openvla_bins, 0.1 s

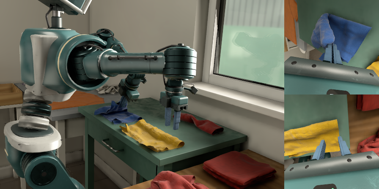R 114 115 1150, -4 97 24, 56 22 -79, 38. L -95 47 1451, -35 70 62, 46 71 -54, 2. Base. Camera 1291, 4 -97 -24

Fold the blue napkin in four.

128 128 128 128 128 128 88 130 133 125 130 128 130 10 128 128 128
